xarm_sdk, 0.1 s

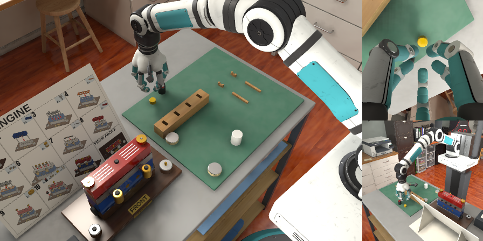R 739 112 101, -1 0 -100, 100 0 -1, 31, tips 0 -24 146, 22 -7 146, 14 19 146, -13 19 147, -22 -7 147. Base. Camera 43 588 951, 47 -41 -78, -65 -76 1
arm.set_servo_cartesian([739.4, 111.7, 100.6, -179.6, 0.0, 90.3])
arm.set_gripper_position(164)
arm.move_thumb(0.0, -23.5, 146.4)
arm.move_index(21.9, -7.1, 146.4)
arm.move_middle(13.8, 18.8, 146.4)
arm.move_ring(-13.3, 18.8, 146.7)
arm.move_little(-22.3, -7.3, 146.6)
base.move(0.0, 0.0, 0.0)

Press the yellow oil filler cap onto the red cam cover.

arm.set_servo_cartesian([739.8, 111.5, 93.3, -179.6, 0.0, 90.6])
arm.set_gripper_position(166)
arm.move_thumb(0.0, -23.4, 146.3)
arm.move_index(22.3, -7.2, 146.6)
arm.move_middle(13.9, 19.0, 146.5)
arm.move_ring(-14.0, 19.8, 146.6)
arm.move_little(-22.7, -7.3, 146.6)
